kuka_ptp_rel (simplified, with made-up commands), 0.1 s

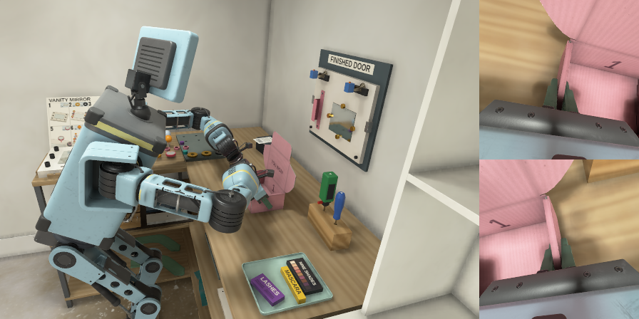R joints 110 29 -92 104 46 -75 76, 594 -88 850, 57 5 -82, 9 -100 0, 9. L joints 113 32 -94 111 46 -83 89, 571 121 863, 58 6 -81, 10 -100 0, 9. Torso joints 368. Base. Camera 236 -1100 1549, 20 88 -43, 98 -20 4

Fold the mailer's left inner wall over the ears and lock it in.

R: PTP_REL {A1 -0.09, A2 -0.02, A3 -0.04, A4 -0.12, A5 -0.03, A6 0.11, A7 -0.03}
R: GRIP(6.8)
L: PTP_REL {A1 0.19, A2 0.04, A3 -1.07, A4 -0.18, A5 -0.19, A6 1.11, A7 0.61}
L: GRIP(6.8)
